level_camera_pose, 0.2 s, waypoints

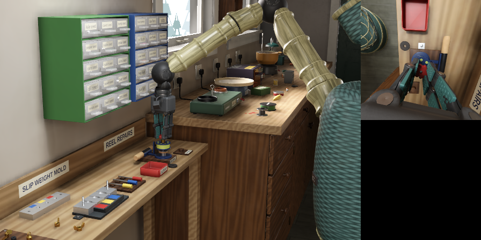R -63 495 1847, 0 100 0, -82 0 57, 21. Camera 606, 0 23 97, 100 -1 0
R484624712500600500418500557021

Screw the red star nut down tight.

R484624712500600501453499588000
